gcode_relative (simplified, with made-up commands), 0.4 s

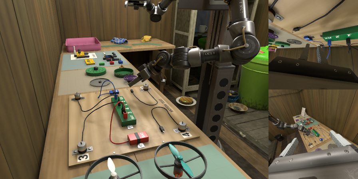R 424 -164 441, 25 94 -25, 97 -24 7, 110. L 500 261 85, 70 -32 -64, 49 87 10, 27. Base. Camera 611 1132 449, -13 -90 -41, -99 14 0

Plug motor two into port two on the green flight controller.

T2 G91 G1 X-7.8 Y-25.9 Z-2.7 A3.0 B6.2 C-20.4 S26.9
